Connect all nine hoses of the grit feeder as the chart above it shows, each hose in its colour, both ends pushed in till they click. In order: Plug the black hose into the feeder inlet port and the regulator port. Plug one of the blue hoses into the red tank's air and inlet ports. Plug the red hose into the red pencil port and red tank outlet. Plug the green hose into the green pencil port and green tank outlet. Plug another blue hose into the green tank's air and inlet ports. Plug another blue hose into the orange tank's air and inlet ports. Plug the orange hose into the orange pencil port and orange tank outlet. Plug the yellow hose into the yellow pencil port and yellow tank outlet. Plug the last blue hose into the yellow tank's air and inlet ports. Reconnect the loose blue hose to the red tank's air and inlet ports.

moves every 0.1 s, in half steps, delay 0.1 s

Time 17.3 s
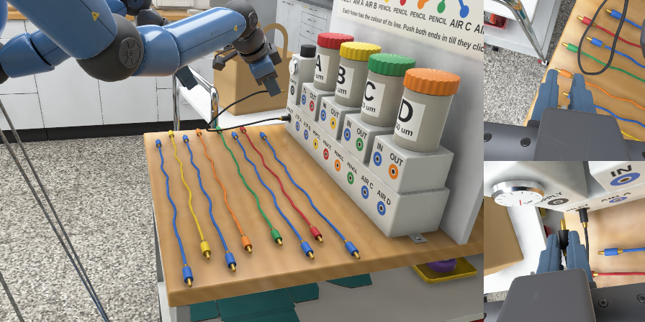C528 R525578492542577549524542413011e452535399 L473574486546585526549500413018e375556451

hold
hold
hold
hold
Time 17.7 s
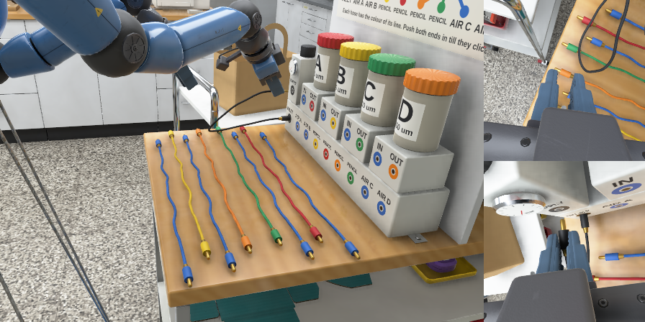C528 R526578492542577549524542413011e454534400 L473574485546585526549500413018e375556451

R510498503
R521498507
R525498507
R525498505
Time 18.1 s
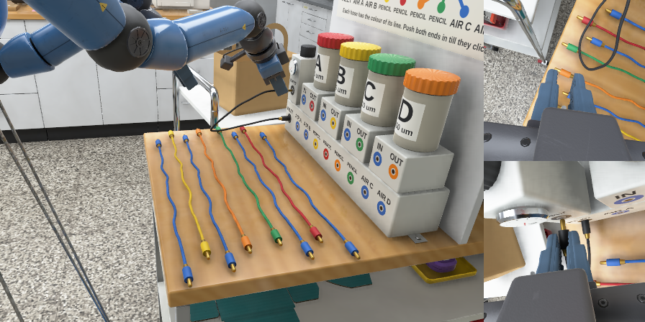C528 R529577493542577549524542413011e455532401 L473574485546585526549500413018e375556451

R527496506
R531496508
R529494506
hold
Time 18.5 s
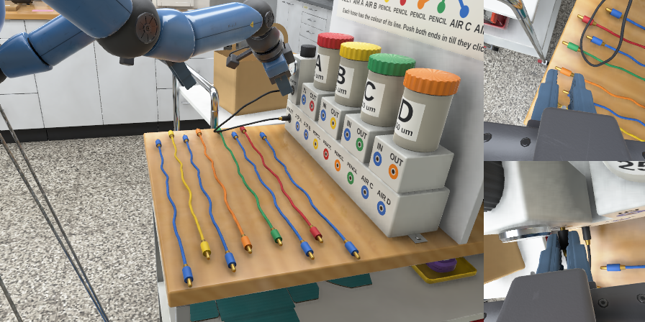C528 R532577494540578548524542412011e459528403 L472574485547585526549500413018e375556451

hold
hold
hold
R510496503
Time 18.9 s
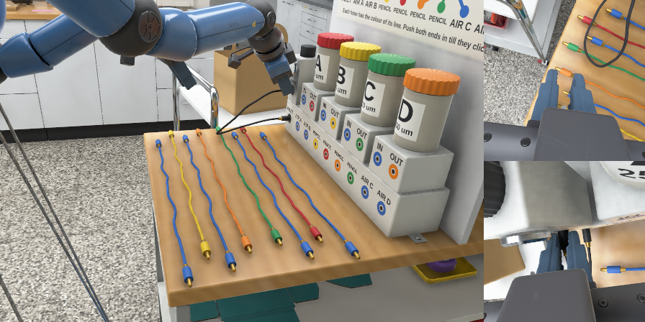C528 R532577494540578548524542412011e459527404 L472574485547585526549500413018e375556451

R502494500501502496510
R500494498501502496506
hold
hold
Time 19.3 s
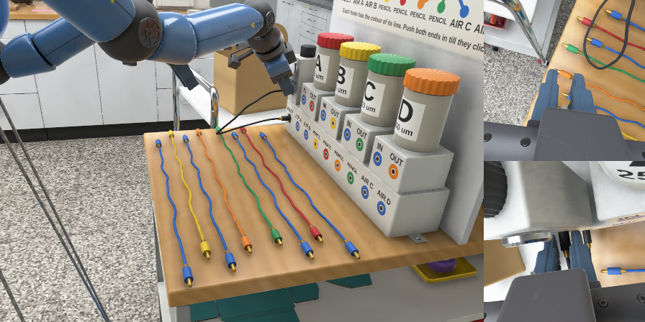C528 R533577494541577548524542412021e458529403 L473575486546585526548500413018e375556451

R494496499
R481490495500502500500
R466480486498506500500
R453478468494518499500
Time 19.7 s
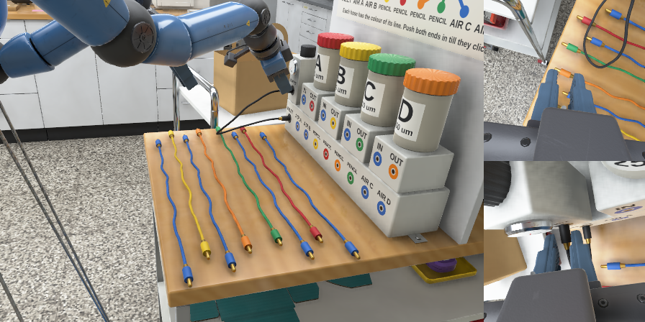C528 R530576493542577548523542412017e457531402 L473574485546585526549500413018e375556451

R453484448492528499504
R478496426492534501500
R506510412490536503500 L502498498500498500504
R523518404491536505500 L514500496500492500500
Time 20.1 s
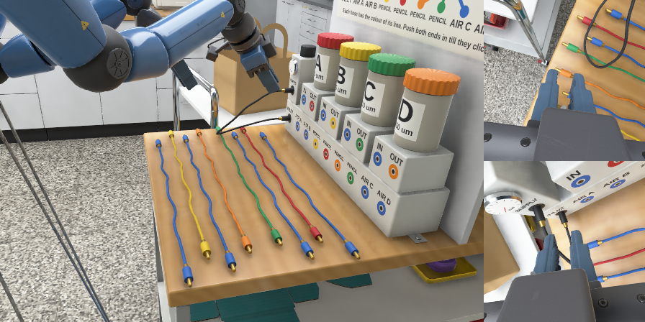C528 R522573480551579534503537407017e448539396 L472574485546585526549500413018e375556451

R529522403491536505500 L527500494500486500500
R527522403489536506500 L543500490500476500500
R525520402489536506500 L555500486500470500500
R523518404491536505500 L560500484500466500500
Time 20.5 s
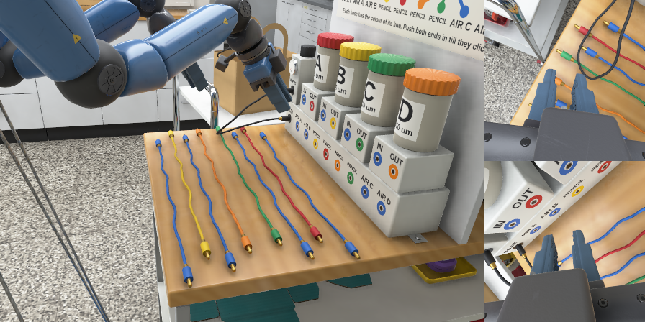C528 R527577461554583516480531407021e448543390 L478574484543585531558500419022e381557453

R523520402491538505500 L560498484500464500500
R523518404491536505500 L560498484500466500500
R523518404491536505500 L560500484500466500500
R521518404489536506500 L560498484500466500500
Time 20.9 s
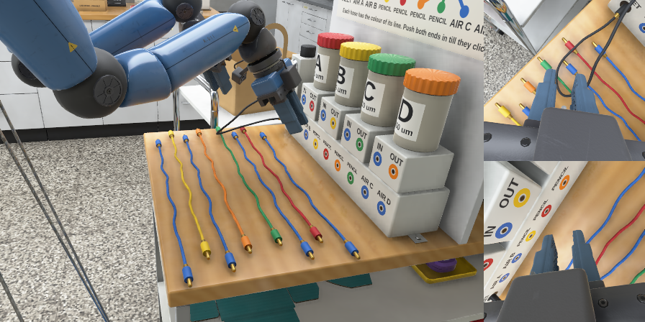C528 R533581437551586493451523416021e449545385 L494574480532585543580500440022e399557455

R521518404489536506500 L560498484500466500500
R522516406491534505500 L560500482500466500500
R520516407491534505500 L560500482500466498500
R520518407491536505500 L558500482500466498500
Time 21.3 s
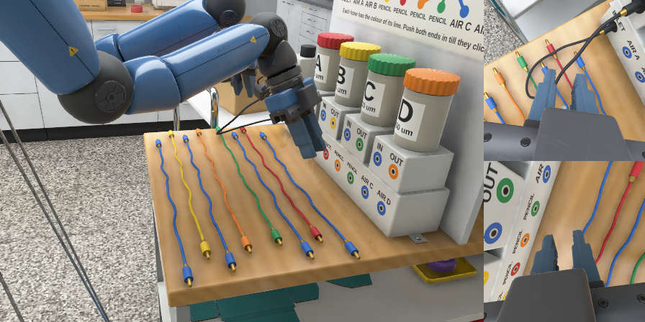C528 R538585416543587474429514431021e452545381 L507575476519585550593500463022e418553453

R520516407491536505500 L554504483498464500500
R518516407489536506500 L541522490498466500500
R518518409491534505500 L526540496500466500500
R518524413493534507500 L514552500500466498500
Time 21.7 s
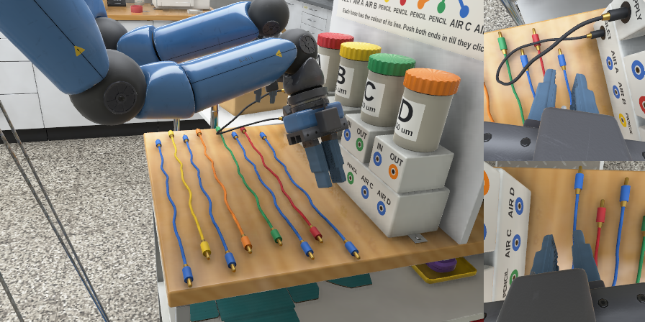C528 R542590395529586457412506453021e457544377 L518578474505585553599500490022e435545450

R517528421495532507500 L508556501500466498500
R514524438497524505500 L506558501500468500500
R508518458499516504500 L506554501500470500500
R503508479498508502500 L506542501498476498500
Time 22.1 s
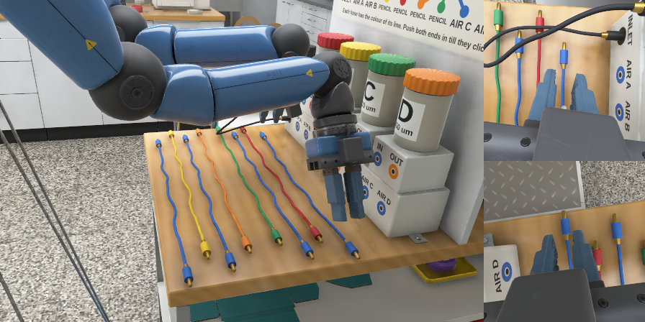C528 R546595379515585450404501472021e464541374 L520591474491584553599500516022e444539450

L504526501498484498500
L500512500
hold
L498500498500500500500
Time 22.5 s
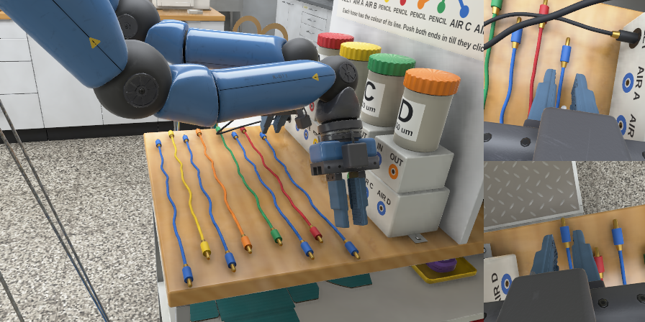C528 R546596378514585449403500474021e466540374 L521596474486585551597500526022e450534450

R500500500
hold
R502504500
R503520495
